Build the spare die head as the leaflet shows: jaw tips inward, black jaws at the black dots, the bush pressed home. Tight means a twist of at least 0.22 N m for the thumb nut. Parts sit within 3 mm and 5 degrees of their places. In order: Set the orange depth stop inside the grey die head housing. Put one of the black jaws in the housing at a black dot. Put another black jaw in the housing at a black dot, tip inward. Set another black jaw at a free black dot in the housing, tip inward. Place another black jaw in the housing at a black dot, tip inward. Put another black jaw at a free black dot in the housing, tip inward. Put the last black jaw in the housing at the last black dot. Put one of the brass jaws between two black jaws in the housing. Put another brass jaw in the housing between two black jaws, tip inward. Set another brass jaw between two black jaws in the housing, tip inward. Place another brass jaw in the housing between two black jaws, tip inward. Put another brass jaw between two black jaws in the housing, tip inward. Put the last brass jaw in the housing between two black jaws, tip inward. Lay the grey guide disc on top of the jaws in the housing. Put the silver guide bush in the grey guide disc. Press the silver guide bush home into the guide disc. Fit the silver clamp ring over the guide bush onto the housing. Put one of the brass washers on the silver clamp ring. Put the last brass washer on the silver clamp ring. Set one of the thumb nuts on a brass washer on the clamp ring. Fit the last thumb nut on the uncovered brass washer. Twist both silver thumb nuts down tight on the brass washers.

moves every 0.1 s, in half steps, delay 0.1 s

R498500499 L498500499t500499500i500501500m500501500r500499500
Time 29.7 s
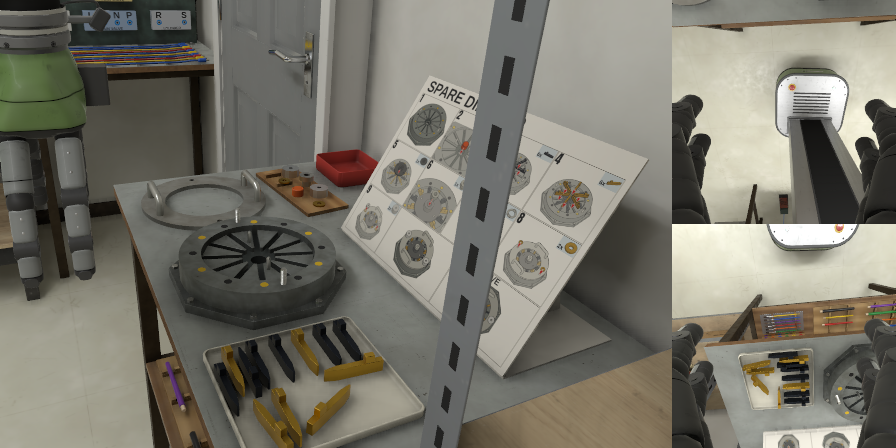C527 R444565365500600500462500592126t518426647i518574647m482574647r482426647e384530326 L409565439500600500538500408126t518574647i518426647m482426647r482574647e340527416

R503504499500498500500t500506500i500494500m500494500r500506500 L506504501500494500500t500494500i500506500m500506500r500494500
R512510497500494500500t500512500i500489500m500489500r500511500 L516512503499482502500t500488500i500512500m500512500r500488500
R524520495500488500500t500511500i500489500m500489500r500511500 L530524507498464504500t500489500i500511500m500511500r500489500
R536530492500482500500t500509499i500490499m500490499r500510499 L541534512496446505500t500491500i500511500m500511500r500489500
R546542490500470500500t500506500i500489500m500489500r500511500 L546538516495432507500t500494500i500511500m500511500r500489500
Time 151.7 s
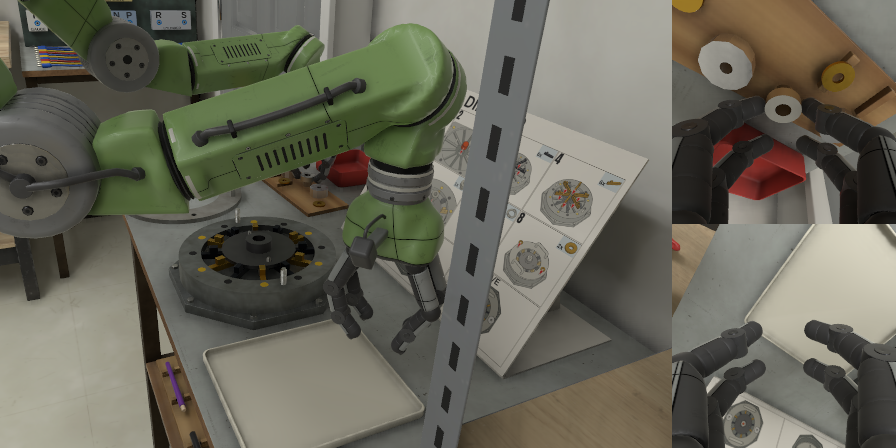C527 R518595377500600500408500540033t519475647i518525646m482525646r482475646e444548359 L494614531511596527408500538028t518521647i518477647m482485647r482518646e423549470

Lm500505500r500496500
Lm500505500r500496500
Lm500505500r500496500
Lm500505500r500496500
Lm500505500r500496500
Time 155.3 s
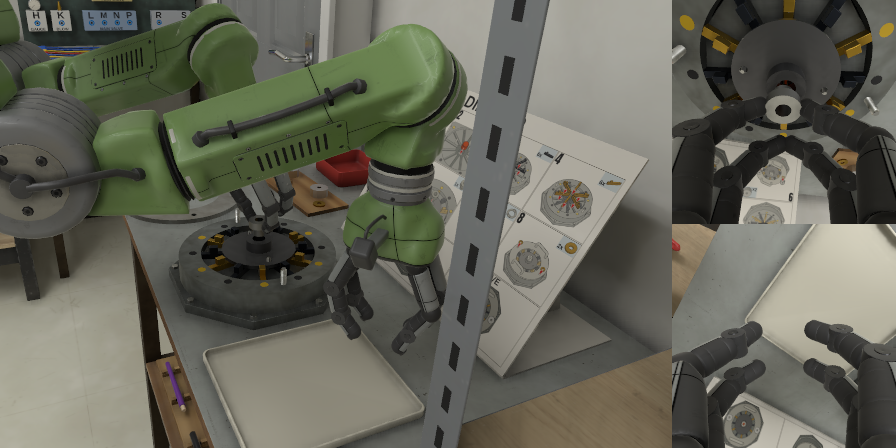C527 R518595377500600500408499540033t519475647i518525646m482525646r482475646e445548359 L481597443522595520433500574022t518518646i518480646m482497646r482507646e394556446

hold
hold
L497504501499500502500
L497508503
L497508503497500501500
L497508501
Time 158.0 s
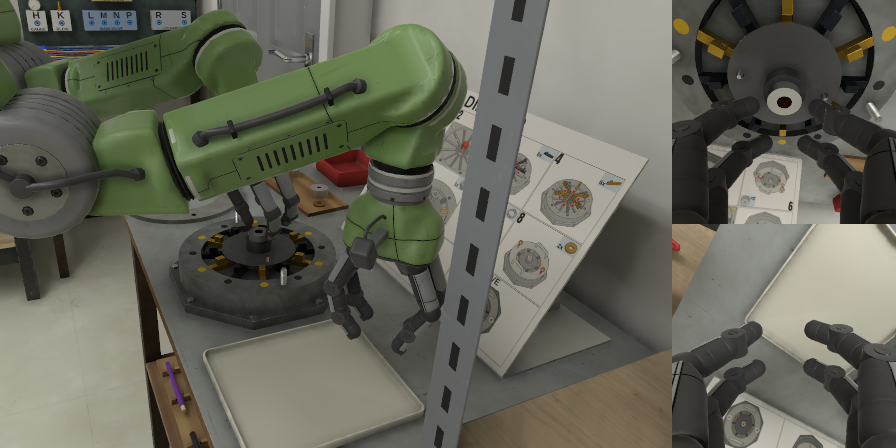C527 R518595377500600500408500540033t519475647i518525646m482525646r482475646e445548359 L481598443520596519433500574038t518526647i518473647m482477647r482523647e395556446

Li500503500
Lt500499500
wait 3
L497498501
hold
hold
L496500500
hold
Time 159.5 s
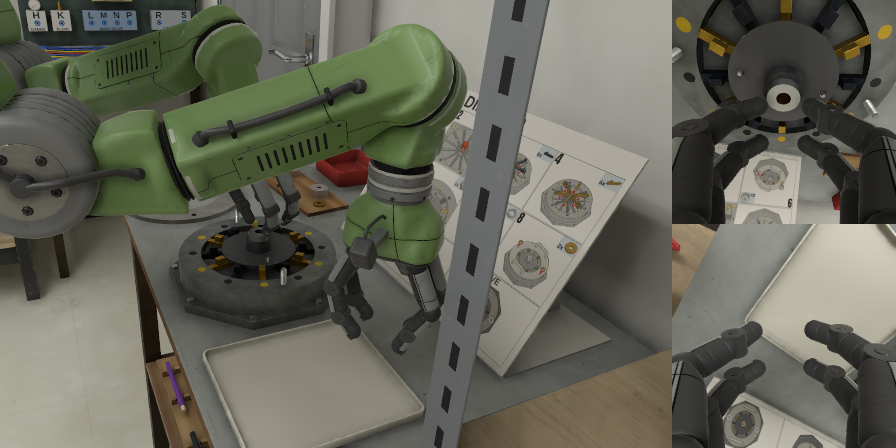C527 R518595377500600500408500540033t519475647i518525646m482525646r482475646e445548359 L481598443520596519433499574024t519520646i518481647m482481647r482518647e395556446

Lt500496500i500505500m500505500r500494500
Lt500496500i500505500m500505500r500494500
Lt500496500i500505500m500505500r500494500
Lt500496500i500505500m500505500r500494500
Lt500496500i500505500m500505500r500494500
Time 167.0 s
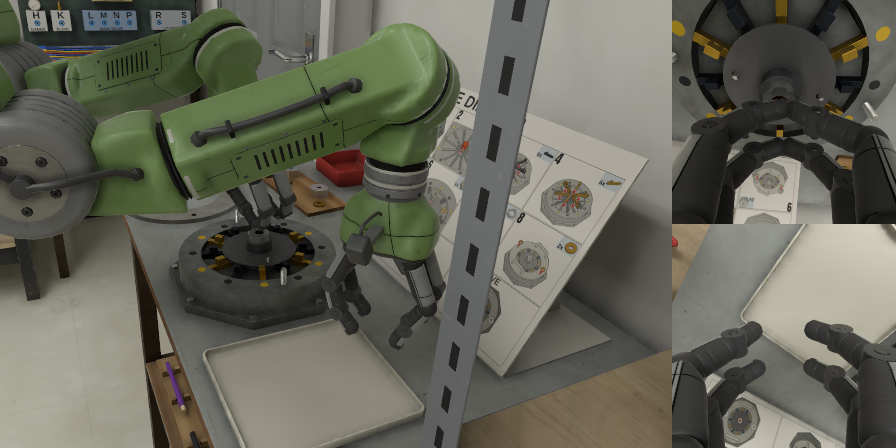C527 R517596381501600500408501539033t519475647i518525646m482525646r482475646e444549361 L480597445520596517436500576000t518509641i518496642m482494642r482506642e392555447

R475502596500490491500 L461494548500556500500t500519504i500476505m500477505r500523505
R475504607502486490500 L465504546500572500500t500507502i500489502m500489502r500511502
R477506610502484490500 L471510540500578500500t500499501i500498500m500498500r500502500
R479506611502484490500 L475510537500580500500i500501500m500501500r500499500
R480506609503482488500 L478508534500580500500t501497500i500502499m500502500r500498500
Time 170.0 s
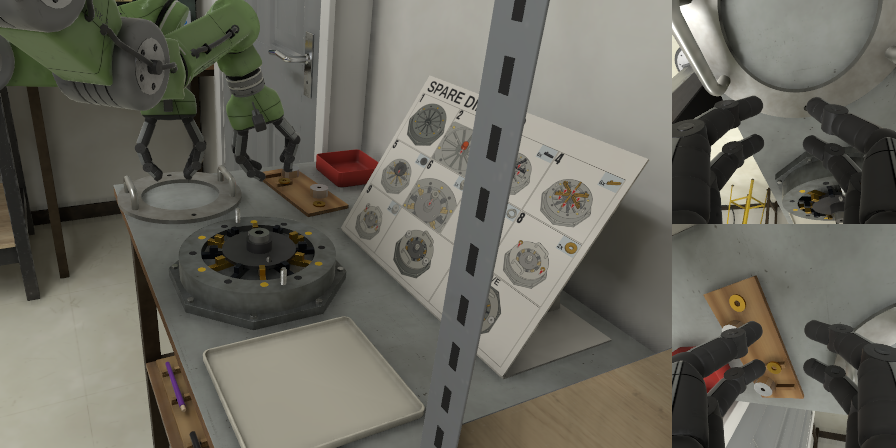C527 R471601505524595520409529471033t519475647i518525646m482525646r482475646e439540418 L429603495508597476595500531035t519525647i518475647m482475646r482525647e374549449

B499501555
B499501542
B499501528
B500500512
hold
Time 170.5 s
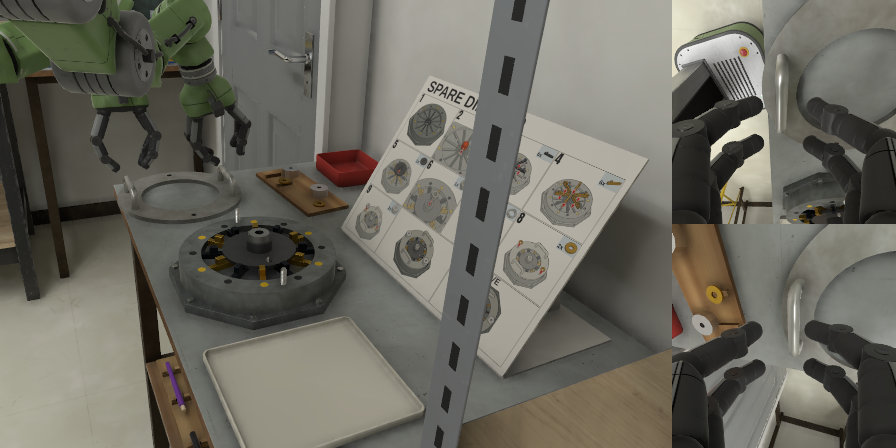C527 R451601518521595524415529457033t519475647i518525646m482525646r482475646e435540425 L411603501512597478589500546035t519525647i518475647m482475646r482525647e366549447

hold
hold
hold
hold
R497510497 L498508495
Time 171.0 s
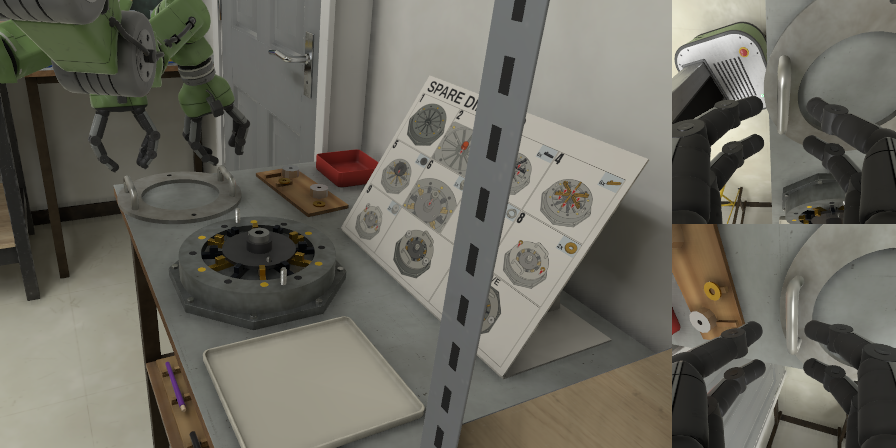C527 R451601518520595524415529457033t519475647i518525646m482525646r482475646e435540425 L412603501511597478589500546035t519525647i518475647m482475646r482525647e367549447

R497526497 L499520493
R499540497 L502530490500502500500
R504544502 L503536488
R504538500 L503530488
R504522502 L501520492503500499500
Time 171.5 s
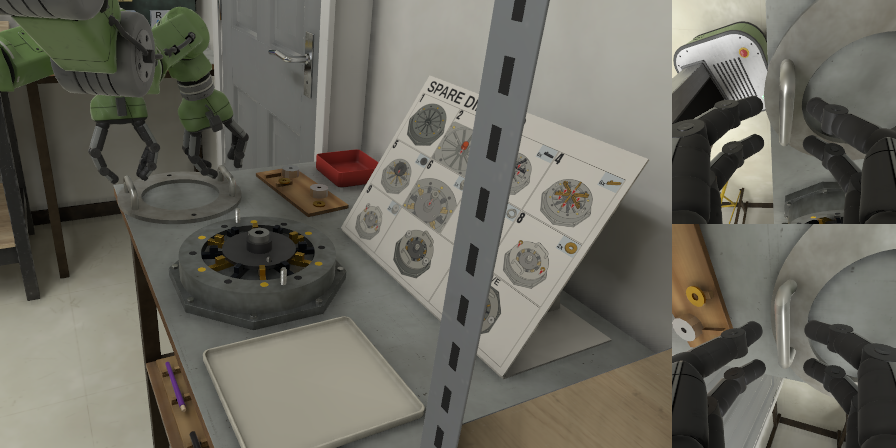C527 R451610518521595524415529457033t519475647i518525646m482525646r482475646e435540427 L412611499511597477589500545035t519525647i518475647m482475646r482525647e366551446

R503510499 L500508496
R501500498
R500498496501500498500
hold
hold
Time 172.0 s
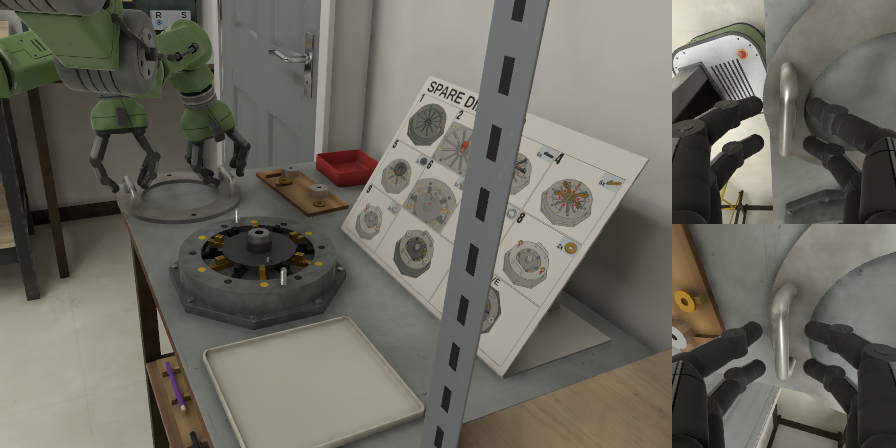C527 R452612518521595524415530457033t519475647i518525646m482525646r482475646e435540427 L412612498511597478589500545035t519525647i518475647m482475646r482525647e366551445

hold
hold
L502498496
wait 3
Rt500505500i500495500m500496500r500505500 Lt500495500i500506500m500505500r500495500
hold
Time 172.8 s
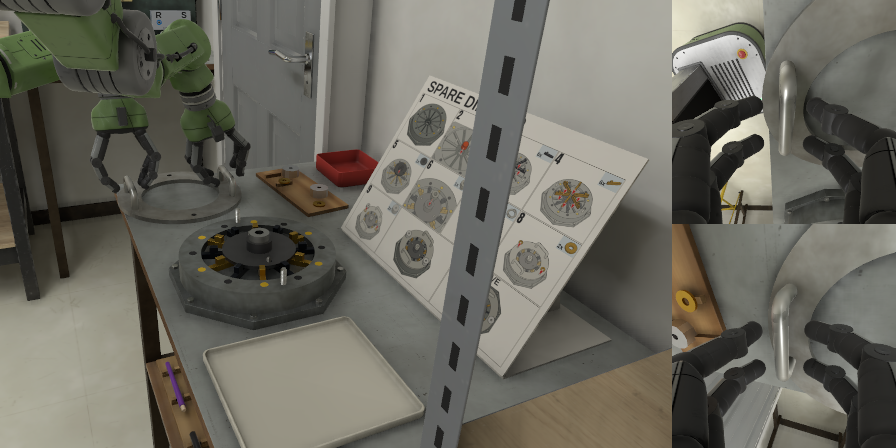C527 R452612518521595524415530457031t519476647i518524646m482524646r482476646e435540427 L412612498511597478589500545032t519524646i518476647m482476646r482524647e366551445

Rt500505500i500495500m500496500r500505500 Lt500495500i500506500m500505500r500495500
Rt500505500i500495500m500496500r500505500 Lt500495500i500506500m500505500r500495500
Rt500505500i500495500m500496500r500505500 Lt500495500i500506500m500505500r500495500
Rt500505500i500495500m500496500r500505500 Lt500495500i500506500m500505500r500495500
Rt500505500i500495500m500496500r500505500 Lt500495500i500506500m500505500r500495500
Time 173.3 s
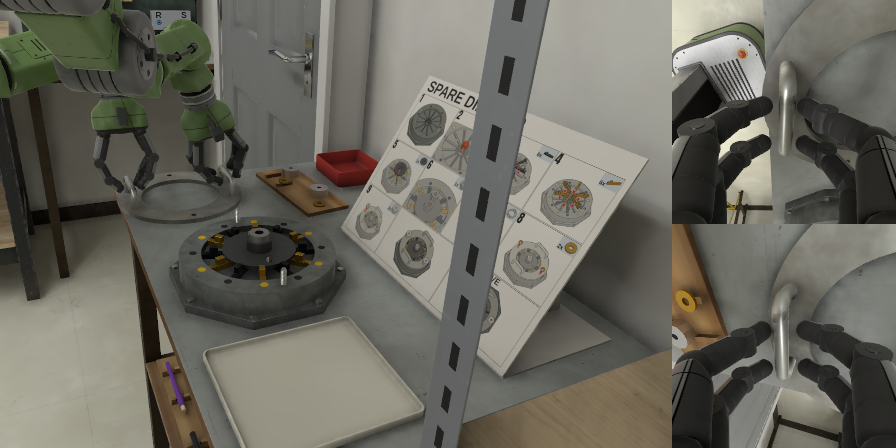C527 R452612518521595524415530457016t519484647i518517646m482518646r482483647e435540427 L412612498511597478589500545016t519516646i518485647m482483646r482517647e366551445

Rt500500499i500495500m500496500r500505500 Lt500495500i500506500m500505500r500495500
Rt500500499i500495500m500496500r500502500 Lt499500500i500506500m500505500r500495500
Ri500495500m500496501r500499500 Lt500501500i500501499m500505500r500497500
Ri500500499m500496500 Lm500505500r500500499
Ri500501499m500495500 Lt500498500i500504499m500501500r500497499
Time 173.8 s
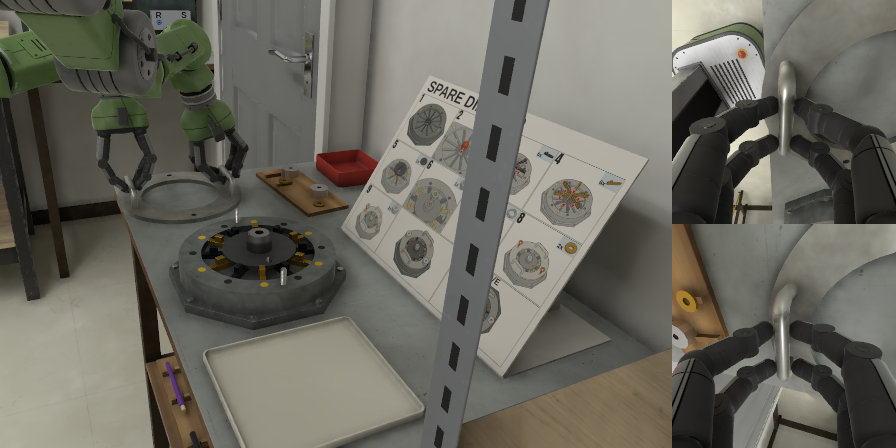C527 R452612518521595524415530457011t519484647i518511647m482512647r482484647e435540427 L412612498512597478589500545010t519515647i518489647m482490647r482514647e366551445

Rm500494500 Lt500486494i500521491m500517491r500479491
Rm500499500r500502499 Lt500474486i500536478m500533479r500464479
Rt500512495i500483493m500483491r500519492 Lt500468479i500544465m500541468r500455467
Rt500524488i500467481m500467479r500535481 Lt500469480i500544466m500539470r500456468
Rt500531481i500459470m500458467r500543469 Lm500538471r500457469
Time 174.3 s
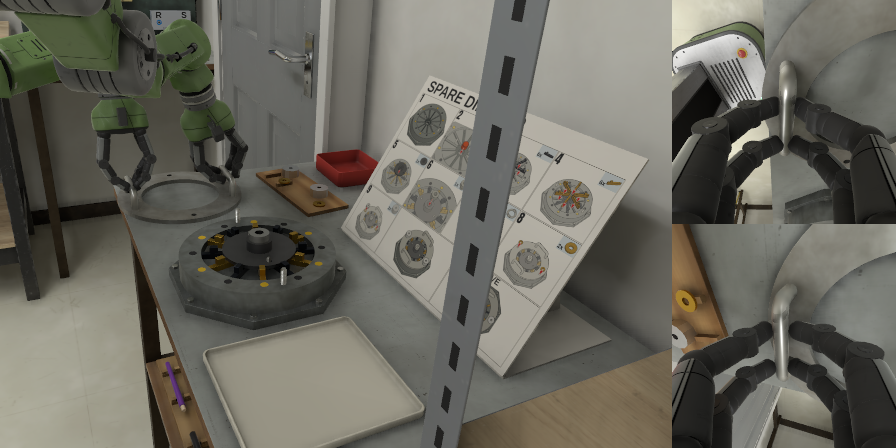C527 R452612518521595524415530457008t519486646i518510645m482509646r482486646e435540427 L412612498512597477589500545004t519512646i518492647m482493645r482511646e366551446

Ri500460471m500459468r500542470 Lr500458470
R498494499m500459469r500541471 L499494497m500538472
R496486498t500529482r500541472 L497486497
R494476499 L497474497
R496462500 L498462499
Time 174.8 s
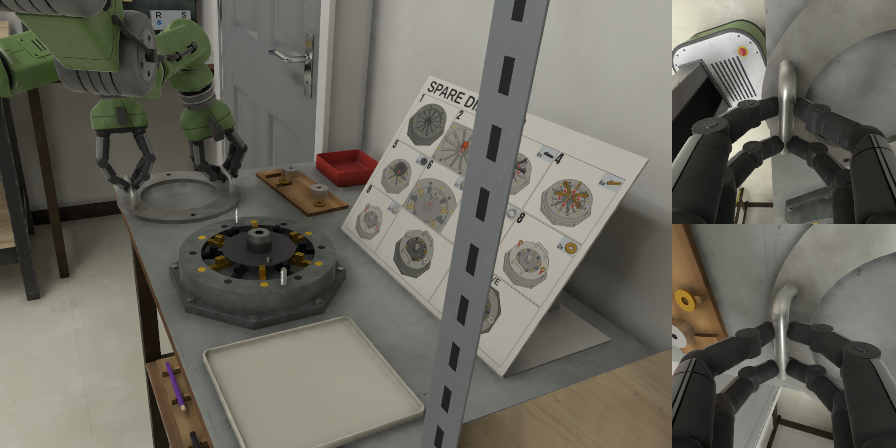C527 R451611518521595524415529457006t519488645i518510645m482508646r482488645e435540426 L412610498512597477589500545004t519511646i518492647m482493645r482510645e365551445

R498446499 L499448497
R498426495 L500426496
R505416489 L506418492
R516424479t500520488i500464473m500465473 L513424480
R530450463r500536474 L528436466t499470481i500541467m500538471r500458468
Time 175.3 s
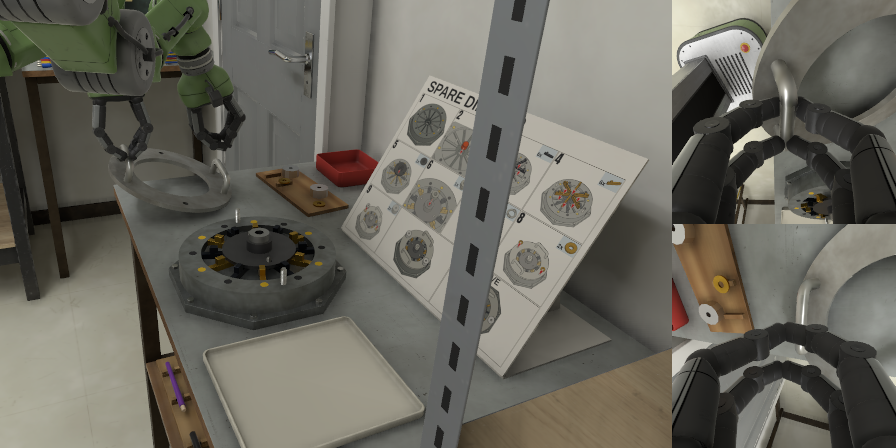C527 R452593517521595525415530457000t519496641i518505644m482503643r482494643e436540424 L413594497512597477589500545002t519511646i518494646m482494645r482510646e366546446

R542472451t500491505i500503503m500504503r500496503 L541456452
R530492461t500494505i500500503m500501503r500499503 L530478463
Rt500497504 Lt499475484m500539470r500457467
R502500496i500498501r500503501 Lt499477485i500538469m500538470r500456466
Rt500504500r500505500 Lt500478486i500536471m500538471
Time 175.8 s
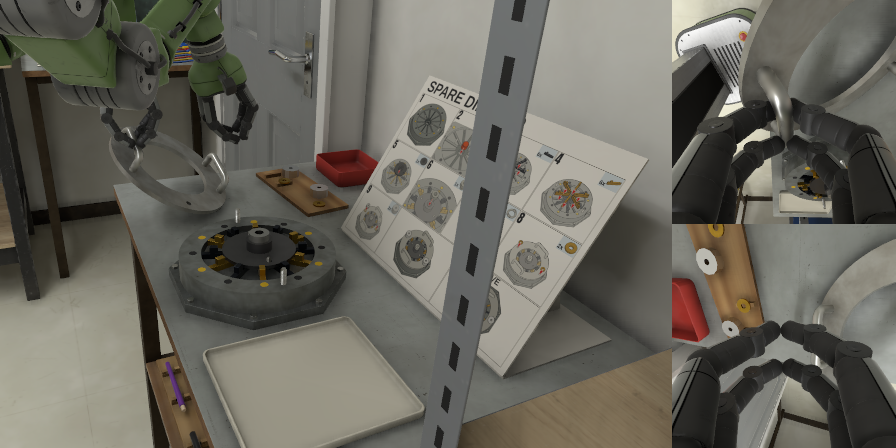C527 R458589511521595524415530457000t519491647i518506647m482505647r482491647e438542420 L419589490512597477589500545000t519506643i518498644m482494645r482510646e365544445

R498498499500500500500t500505500 L500492500500500500500
Rt500507497i500489495m500489495r500511495 Lt500477485i500536470r500458468
Rt499519490i500472483m500472483r500528483
Rt499529481i500459468m500459469r500541469
Rt500530479i500458464m500458465r500543465 L499494497
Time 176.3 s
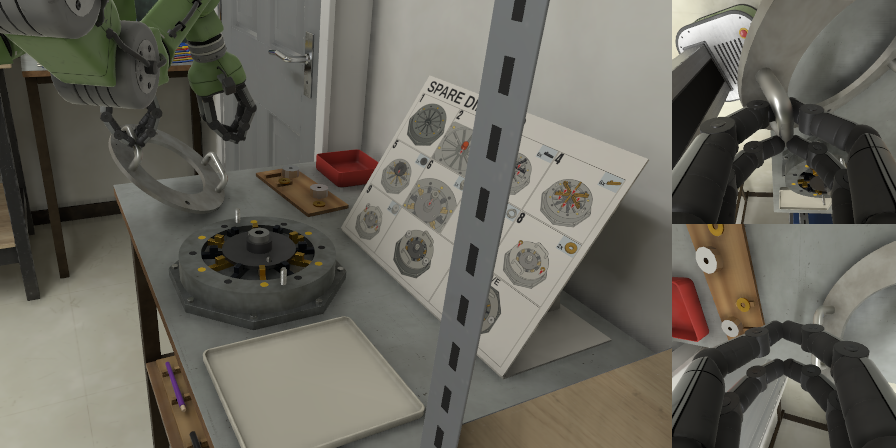C527 R458589511521595524415530457000t518495646i518504647m482504646r482495646e438542420 L419588490512596475589500545000t519504643i518500644m482494645r482510646e366544445

R501500498t500527480i500461467m500461467r500540467 L499496497
R500504500t500513489i500477482m500477482r500524482 L495502498
R500508500t500491499i500505497m500506497r500496497 L491512496
R499512502t500478501i500524501m500523501r500478501 L487520494502502501500
R498514504500498500500t500479502i500525503m500524502r500477502 L485524494500502500500
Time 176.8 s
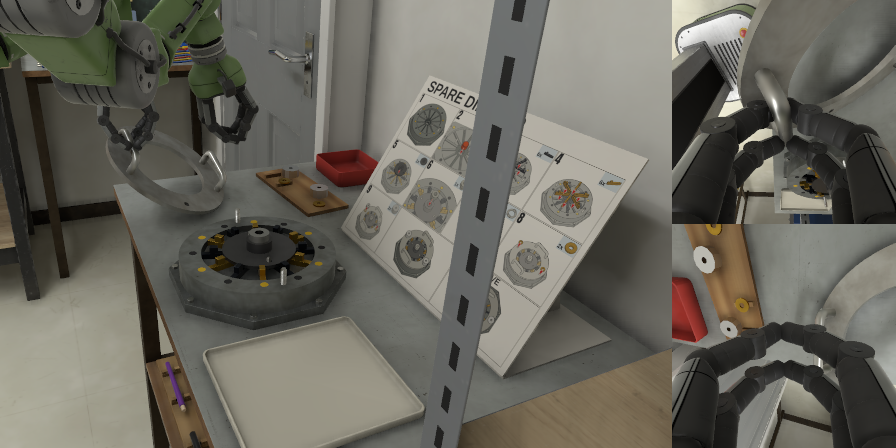C527 R458592512521595524415530457020t518480645i518516645m482516645r482484645e438542420 L416592489513596474590500545000t520503642i518497645m482493645r482510646e365545444

R497514503t500487502i500518503m500517503r500483503 L484526493500502500500m500539470r500458469
R497514503502498501500r500493501 L486526496500504500500i500538468
R498514504t500500501i500501500r500499500 L493528501498504499500t498481487r500459470
R499514502500498500500t500501500m500499500 L500530504497504501500
R498514504500496500500i500499500r500501500 L508528508499504502500t499481488m500540469
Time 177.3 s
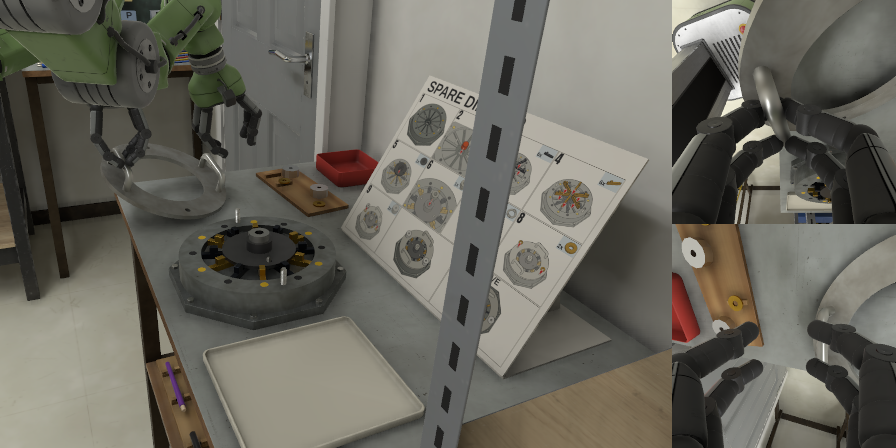C527 R457595513521595524416530455038t518473646i518527647m482527647r482473647e438542421 L414600490515594470590499543000t519502641i518494647m482492646r482509645e364548443

R498514504t500501500 L510526511499504502500i500541466r500460471
R498514504t500501500i500499500r500501500 L513526515499504502500
R498514504500498500500 L514524513499504502500
R498514504m500499500 L515524511501504503500r500461472
R497514503500498500500t500501500i500499500r500501500 L513524510503504503500
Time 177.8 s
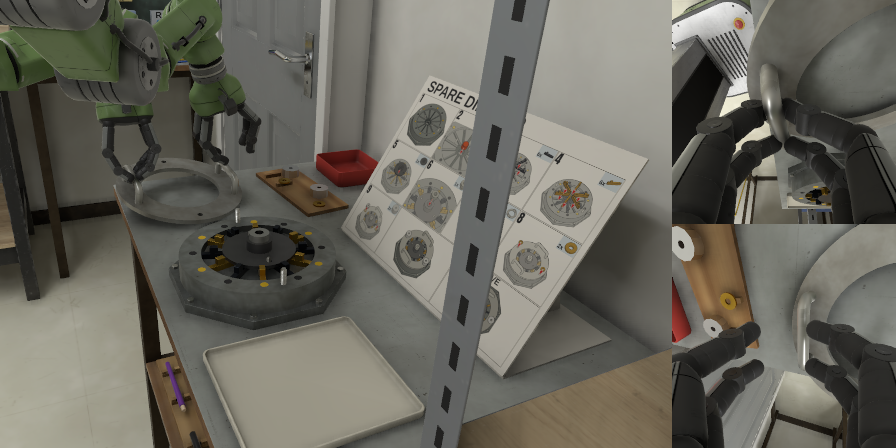C527 R457600515520595524417530454036t518474646i518526647m482526647r482474647e438542423 L418607493517592464592499540000t520502642i518494647m482491646r482508644e368550449

R498514504502498501500m500499500 L510520507505502504500t499481487r500461473
R499514502 L508514501
R500512500 L505512498507500505500
R498506499500498500500 L503508497i500542465m500541470
Li500542464
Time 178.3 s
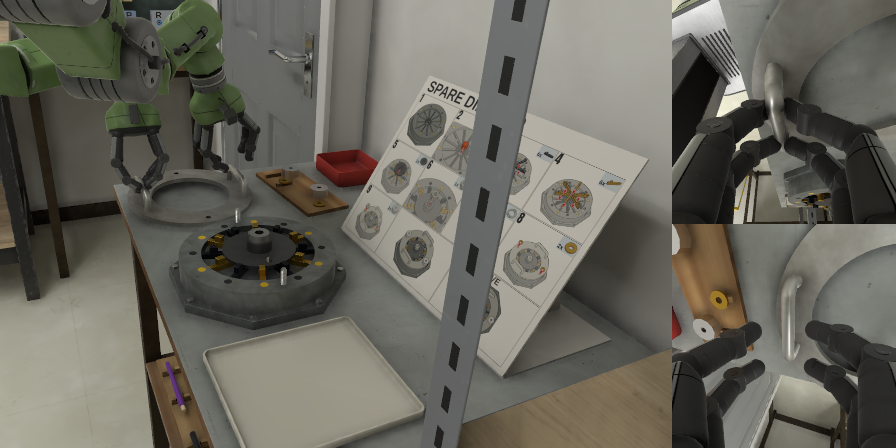C527 R456604517519595525417529452034t518475646i518525647m482525647r482475647e438541424 L420612495518591462592498539000t520503642i518493648m482491645r482508644e369551452

R501498498
L499500497509502509500
hold
hold
hold
hold
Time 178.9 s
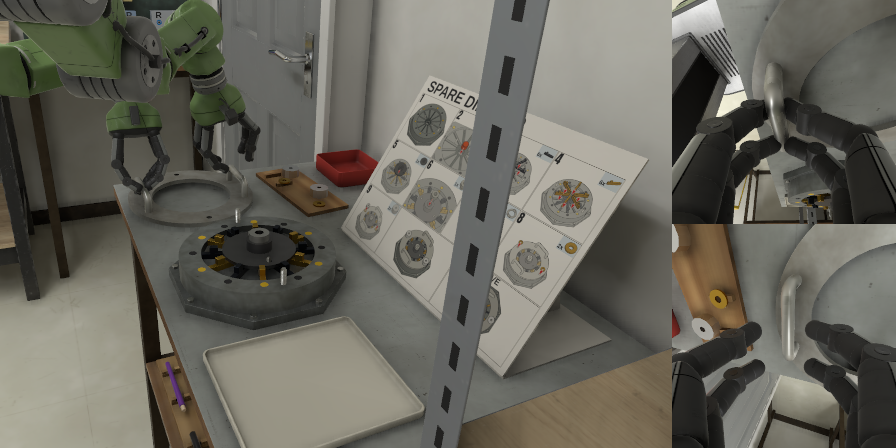C527 R456604517519595525417529452034t518475646i518525647m482525647r482475647e438541424 L420612495518590461592498539000t520503642i518493648m482491645r482508644e370551452

R500498496 Lr500462474
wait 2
R502500496 L500500496508500508500t499482488i500540468m500538475r500465478
R502504495498500504500 L500508496506498507500t499491495i500521488m500519491r500483492
R504508495498500505500 Lt500501500i500500501m500501500r500499500
R504508495497500507500 L502502496507498505500i500499500m500499501r500501501
R505508493497500507500 L502500496505498504500t500501499i500500499m500499500r500502500
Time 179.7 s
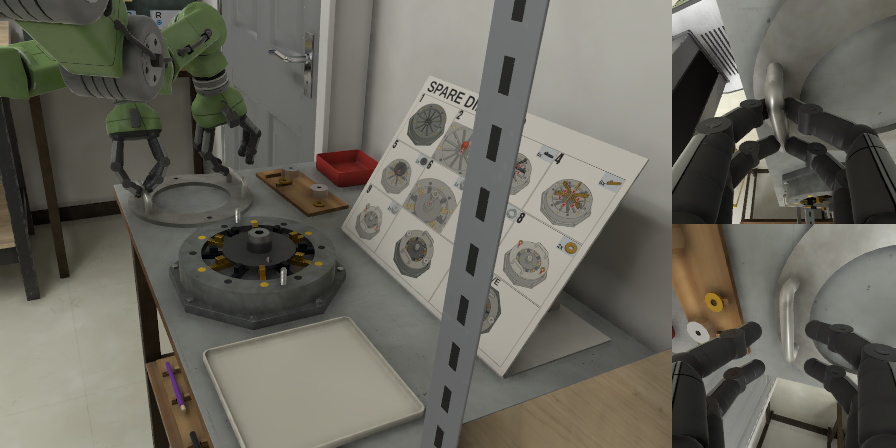C527 R457606516516596523416526452034t518475646i518525647m482525647r482475647e439541425 L420613495518590461591499541000t520505643i518490649m482489646r482508644e370552452

R504510495497500507500 L500502496505496504500t500501499i500500498m500499500r500503500
R503510497494500508500 L498502495508496506500t500503500i500499498m500497500r500504500
R503508499494500508500 L498500495514496508500t499514503i500487498m500490501r500513502
R503508499497500507500 L498500495517496510500t499521503i500481497m500485500r500519502
R502510496498500505500 L499498493517496510500t499514503i500486499m500490501r500514502
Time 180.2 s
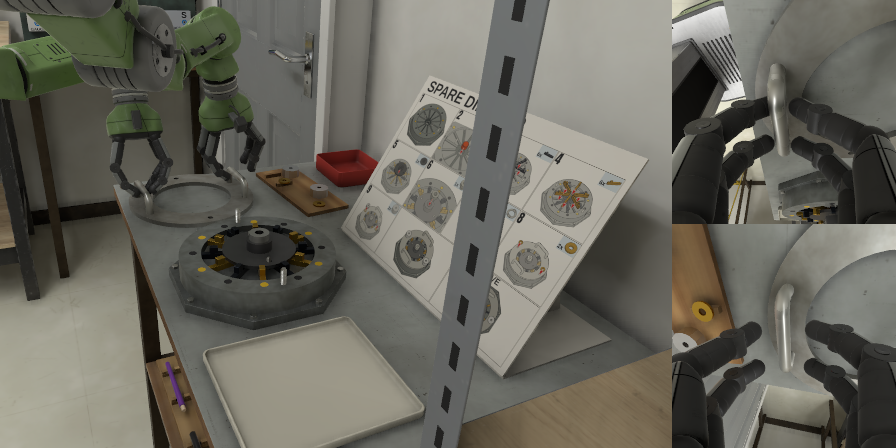C527 R458609516509598519415517451034t518475646i518525647m482525647r482475647e441538428 L420613495514594470590500544023t519519645i518480646m482479646r482521645e368552449

R501508498498500504500 L499498493517494510500i500495500m500496500r500505501
R501510498 L501500494517494510500r500499501
R500508500 L500500496517496510500
R500506500 L500500496517496510500
R501506498 L500500496516494509500
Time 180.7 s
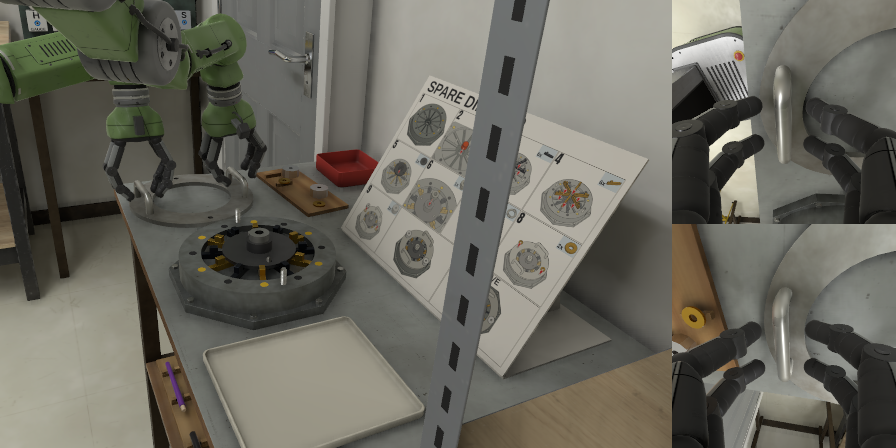C527 R458611516507598518414515451034t518475646i518525647m482525647r482475647e442537430 L419614494506599486588501548034t518525647i518475646m482475646r482526647e365553444

R501504498 L500498496514496508500
R501502498 L498498495508498506500
hold
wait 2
Rt500504500i500494500m500495500r500505500 L502498496t500495500i500504500m500504500r500494500
R501498498 L502496496
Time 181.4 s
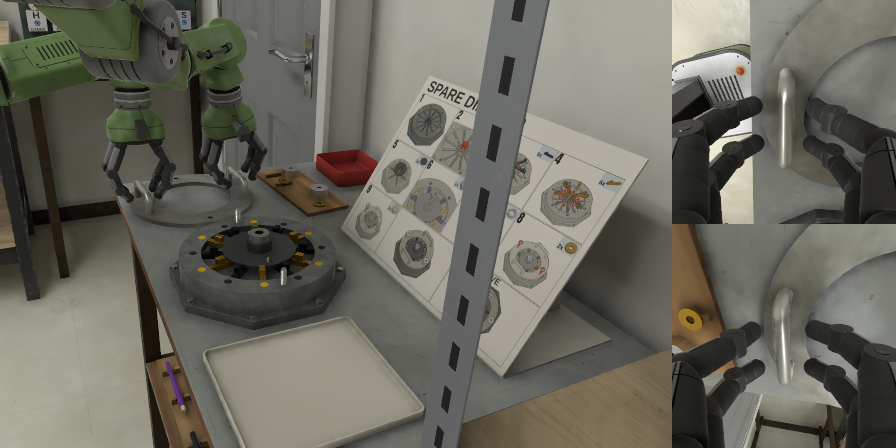C527 R458612517507598518414516451034t518475646i518525647m482525647r482475647e442537430 L419614494502600493586502550034t518525647i518475646m482475646r482525647e364553443

Rt500504500i500494500m500495500r500505500 L503494497t500495500i500504500m500504500r500494500
R501498498t500504500i500494500m500495500r500505500 L503494497t500495500i500504500m500504500r500494500
Rt500504500i500494500m500495500r500505500 Lt500495500i500504500m500504500r500494500
Rt500504501i500494500m500495500r500505500 Lt500495500i500504500m500504500r500494500
Rt500504501i500494500m500495500r500505500 Lt500495500i500504500m500504500r500494500
